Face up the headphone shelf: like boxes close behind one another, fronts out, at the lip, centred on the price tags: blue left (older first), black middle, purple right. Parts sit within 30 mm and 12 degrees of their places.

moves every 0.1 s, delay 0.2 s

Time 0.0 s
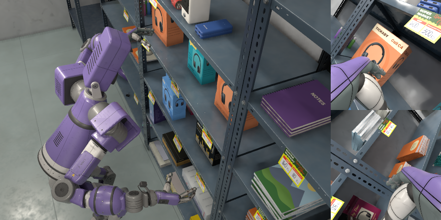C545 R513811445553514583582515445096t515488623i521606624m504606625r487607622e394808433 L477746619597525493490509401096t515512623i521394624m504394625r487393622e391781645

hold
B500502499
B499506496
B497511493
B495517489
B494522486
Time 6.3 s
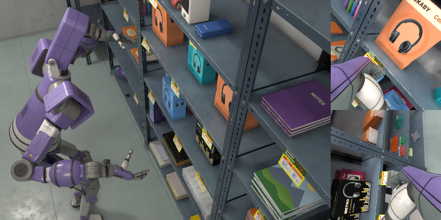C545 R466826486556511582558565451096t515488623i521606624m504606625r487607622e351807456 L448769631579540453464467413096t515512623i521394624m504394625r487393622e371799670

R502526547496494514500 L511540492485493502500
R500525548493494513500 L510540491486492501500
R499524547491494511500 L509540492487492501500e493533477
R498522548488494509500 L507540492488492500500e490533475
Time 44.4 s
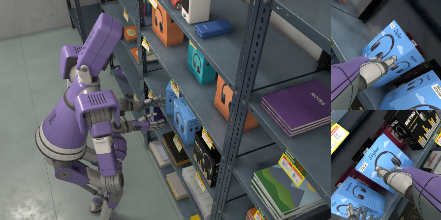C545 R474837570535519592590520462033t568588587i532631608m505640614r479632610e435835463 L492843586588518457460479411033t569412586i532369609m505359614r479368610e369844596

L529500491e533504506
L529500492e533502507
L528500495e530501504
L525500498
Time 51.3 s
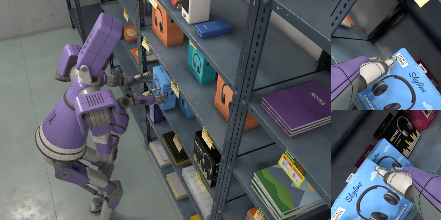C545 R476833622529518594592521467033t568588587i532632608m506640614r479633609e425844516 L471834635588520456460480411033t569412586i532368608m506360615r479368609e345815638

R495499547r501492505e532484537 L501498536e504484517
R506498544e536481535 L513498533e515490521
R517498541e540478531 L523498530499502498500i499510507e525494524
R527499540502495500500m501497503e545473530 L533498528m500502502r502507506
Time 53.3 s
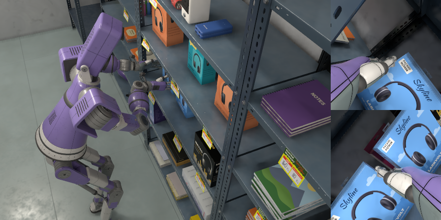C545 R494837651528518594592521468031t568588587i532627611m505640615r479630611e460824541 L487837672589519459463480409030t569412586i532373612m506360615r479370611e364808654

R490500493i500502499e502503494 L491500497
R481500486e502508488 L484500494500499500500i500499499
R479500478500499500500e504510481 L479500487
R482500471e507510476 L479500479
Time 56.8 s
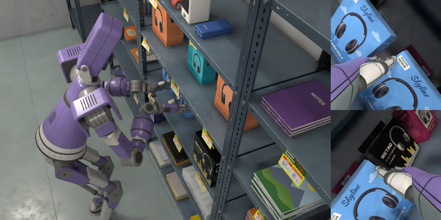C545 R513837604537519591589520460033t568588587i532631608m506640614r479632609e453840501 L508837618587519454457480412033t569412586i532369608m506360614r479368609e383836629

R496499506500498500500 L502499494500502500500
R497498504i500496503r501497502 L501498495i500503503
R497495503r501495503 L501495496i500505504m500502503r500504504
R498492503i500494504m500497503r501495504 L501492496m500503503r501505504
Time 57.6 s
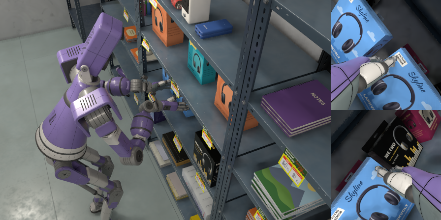C545 R512834605536519591589520460035t568588587i532634606m505642613r478635607e454839502 L508834616586519453457480412035t569412586i532366606m505358613r478365608e384835630

Li500507506m500504503
Ri500492506m500496504r501493505 Li500508506r501507505
Rm500495503 Lm501504503
R495498504i500492506r502493505 L500498494i501508506
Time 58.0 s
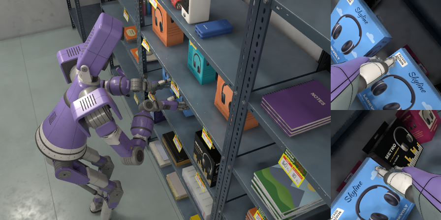C545 R512834605537520591589520460034t568588587i532633607m506641614r479633608e455839502 L508834617586519454457480412034t569412586i532367607m505359614r478366608e384835630

R486498503i501491506 L491498492499502499500m501504502r502507505
R475498501502496500500r502493505 L479499490i501508506e480498500
R464498499502495500500 L468499488499501499500e468496498
R457498499501495500500r501494505 L461499488i500509506
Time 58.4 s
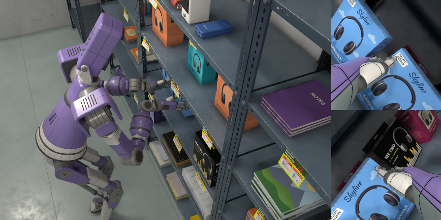C545 R508834604537520591589520460033t568588587i533632608m506640614r479633609e452840501 L504834616587520454458480411034t569412586i533368608m506360614r479367609e380835630

R456499501501495500500i500492506e482506495 L461499490499502499500r501507505
R459499505r501494505e484506499 L465499494499502499500
R465499511i500491506e486504505 L471498499499502499500r501507505
R470498517502496500500r501493505 L476498505499502499500i499509505
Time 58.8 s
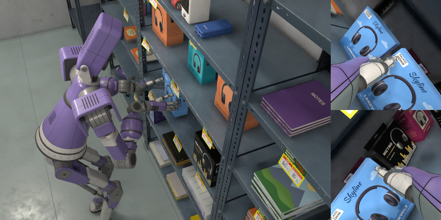C545 R492834604535520592590520462033t568588587i532632608m506640615r479633609e444843500 L487834615588520456460480411033t569412586i533368608m506360614r479367609e363833628

R473499525 L479499514
R474499532501495500500m500497502 L479499521m499502502
R474499540i500491506e491499533 L480499529r501507506e476472518
R475499546e495496539 L481499535499502498500i500509506e479470520
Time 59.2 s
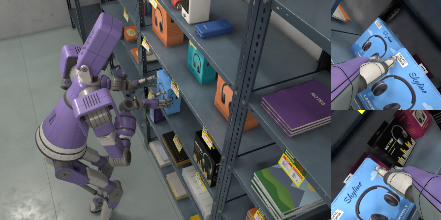C545 R483834612534520592591520463033t568588587i532632608m506640615r479633609e438844507 L478834623588520457461480410033t569412586i532369607m506360614r479367609e352825631

R476498550e506491544 L482498540i500510507r501508506e482469520
R477499552i500491507e518484547 L483498542499503499500
R479499553m500498502e523478548 L486499542
R482500549e520475546 L489500538
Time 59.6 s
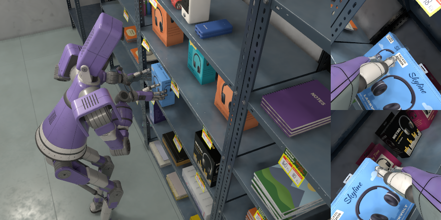C545 R475834630533519592591520463033t568588587i532632608m506640614r479633609e440841525 L470834642589519458462480410033t569412586i532369608m505360615r479367609e344813639

R486500541i499490507e515477538 L493501530i500510507
R490502531r501492506e511481528 L496501521m500502502r502508505
R493505518e508489515 L500504508
R495506509i500489506e507494506 L502506498
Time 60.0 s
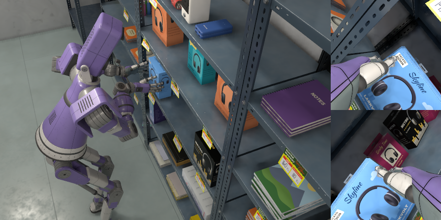C545 R471835646533519592591520463033t568588587i532632608m506640615r479633609e447832540 L466835657589519458462479410033t569412586i532369608m505360615r479368609e343806644

R496505505r502492505e507496503 L503506494i500509507
R497503504501497500500e507496502 L503503494m501502501
R498501501501498500500e506498500 L501501498500503499500
R500500498501499500500m499499501 L500500502500502499500m500502501
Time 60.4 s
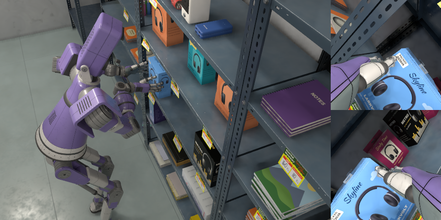C545 R471838647533520592591520463032t568588587i533630608m506640615r479632610e449830541 L466837658589519458462480410033t569412586i533369608m506360615r480368609e343807643

R503499494500500500500m499500500 L498500507500500500500
R505500490500500500500i499494504m500502499r500496502 L497500510500499500500m499498499
R505500492500500500500i499498502m500502498r499500500 L498500508i499503501r500501501
Ri500504498r499506496 L499500503500500500500i500496497r499495497
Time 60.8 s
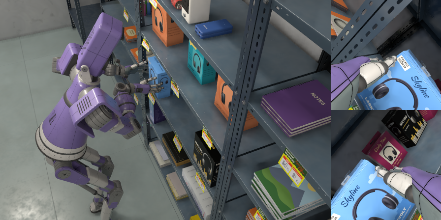C545 R472838644535520592590520462028t568588587i532623613m505639616r480625614e451831539 L465838662589519459463480409028t569412586i532377614m506361616r480375614e343807643

Ri500508495r499507496 Li500492494r499493496
Ri500507495 L500500500r499494496
R501500499i500505497 L498499500i500496497
R507500491 L488500497
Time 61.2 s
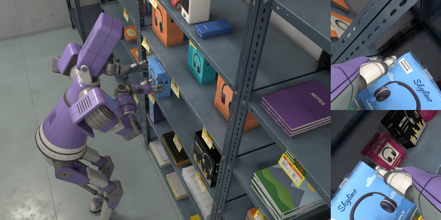C545 R473838643535520592590520462032t568588587i532629610m505641614r479632610e451831538 L465838662589519459463480409032t569412586i532371610m505359615r479368610e343807643

R515500482500500499500 L478500492500499500500i500499499
R520500475e519504476 L477500483500499499500
R523500472500501499500 L483499473500498499500
R528500468500501499500e509510465 L495500462501498499500
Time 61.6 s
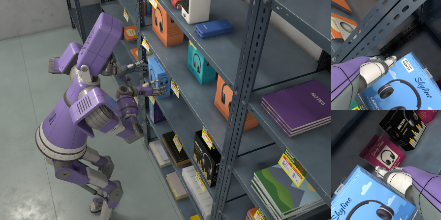C545 R478838636535519592590519462033t568588587i532631609m505641614r479632610e455833532 L458837659590519460464480409033t569412586i532369608m505359615r479367609e336806637

R529500466e499514460 L507500453501498499500
R530501466500500499500e502510461 L515500449
R529500467500501498500e510503465 L519500448500499499500e510533465
R528500469e511500467 L522500450500499499500e516535463
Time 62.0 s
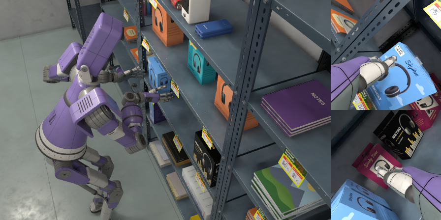C545 R489838622535519591590518461033t568588587i532631609m505641614r479632610e457837516 L458837641591518463466482408033t569412586i532369608m505359615r479367609e334815624

R528500469e502503467 L525500450500499499500e520534463
R528500470501500499500e493505468 L527500453501499499500e525531465
R528501469e489506469 L529500456500499499500e529529464
R530501468500501499500e486505470 L536500459500498499500e537529465
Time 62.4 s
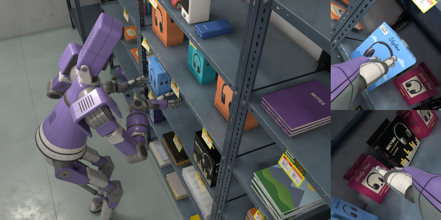C545 R501838608536519591590516461033t568588587i532631609m505641614r479632610e458838502 L467837620592517465468483407033t569412586i532369608m505359615r479367609e341829608

R530500468500501499500e484505474 L542500465e544526472
R530500469500501498500e489502476 L546500473501499500500e549523487
R530501469e494500477 L549500478500499500500e551519503
R531500469500501499500e497497478 L552500480500499499500e555515513
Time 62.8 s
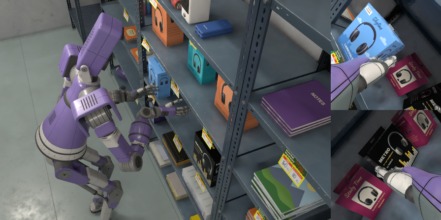C545 R513838594537518591591515460033t568588587i532631609m505641614r479632610e453839490 L484837604593516468470483406033t569412586i532369608m505359615r479367609e358841595

R531500470e502494478 L552500482500499499500e557510516
R530500470500501499500e501495480 L552500483501498499500e557506515
R530500471e502494482 L551500484e555502503
R531500471500501499500e507491481 L551500485500498500500e553499489
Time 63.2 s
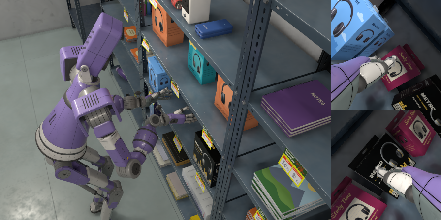C545 R525838580538518591590513459033t568588587i532631609m505641614r479632610e452837481 L505837595594515470472484405033t569412586i532369608m505359615r479367609e383845599

R532500471 L552500484500498500500e552496482
R531501473500500499500e506492487 L550500484e550492489
R531500475 L549500485500499500500e551487502
R526500480500501499500 L540500489500499500500e543486509
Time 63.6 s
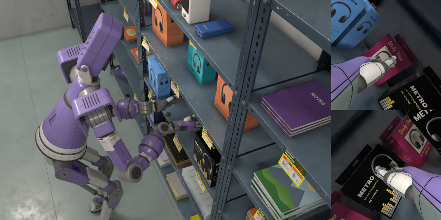C545 R538838568539517591590512459033t568588587i532631609m505641614r479632610e455833474 L527837587595514472475485404033t569412586i532369608m505359615r479367609e405844593

R521499485 L529500493e532487508
R511500493 L515500496e517492505
L504500499500500500500
R500500500
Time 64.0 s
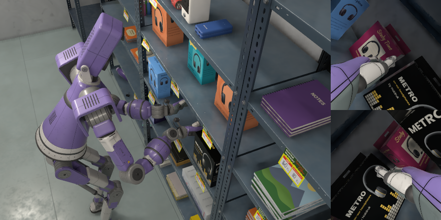C545 R546838561539517590590511459033t568588587i532631609m505641614r479632610e458831471 L540837583595514473476485404033t569412586i532369608m505359615r479367609e419839595

R500500500
R502500499 L502500500
R510500496 L510500497e511494503
R519500493 L519500494e521489506
